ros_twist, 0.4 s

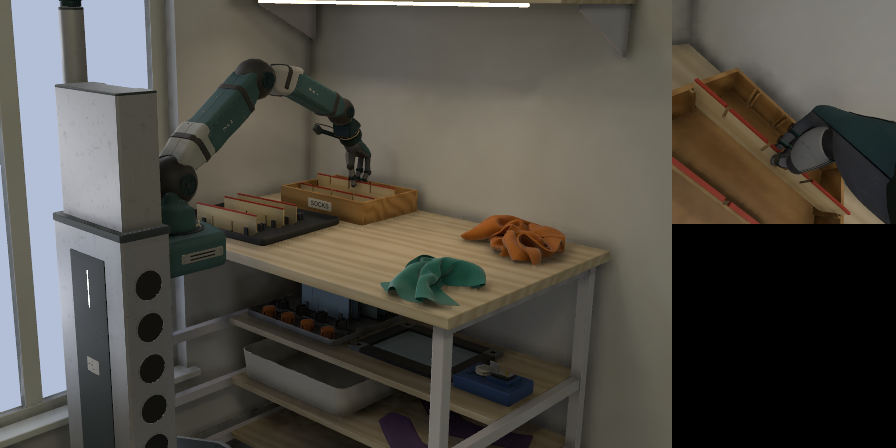R 764 96 75, -8 4 -100, 100 5 -7, 0, tips 15 40 125, 22 54 125, 5 54 125. Base. Camera -1056 -1579 587, 70 67 -25, 70 -72 1

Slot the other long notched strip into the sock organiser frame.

twist: {linear: {x: -0.001, y: 0.000, z: -0.028}, angular: {x: 0.00, y: 0.00, z: 0.00}}
gripper: {position: 0.000}
thumb: {thumb_x: -0.004, thumb_y: -0.036, thumb_z: 0.011}
index: {index_x: 0.002, index_y: 0.023, index_z: 0.008}
middle: {middle_x: 0.000, middle_y: 0.012, middle_z: 0.004}
cmd_vel: {linear: {x: 0.000, y: 0.000}, angular: {z: 0.000}}
